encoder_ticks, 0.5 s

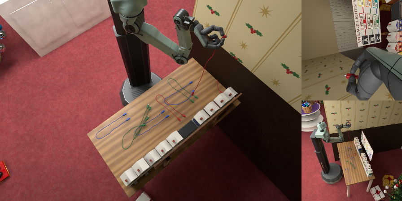R joints -55 50 144 -21 -111 135, 458 397 693, 48 80 35, 72 -12 -69, 0, tips 20 43 129, 25 69 131, 8 54 76, -13 51 67. Torso joints 660. Base. Camera 989 -142 1485, -37 8 -92, 31 95 -4
1428,2619,3685,1811,788,3586,0,20,43,129,25,69,131,8,54,76,-13,51,67,660,0,0,2048

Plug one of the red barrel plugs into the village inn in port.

1191,2586,3694,1502,820,3673,0,24,59,120,28,51,120,8,54,76,-13,51,67,660,0,0,2048
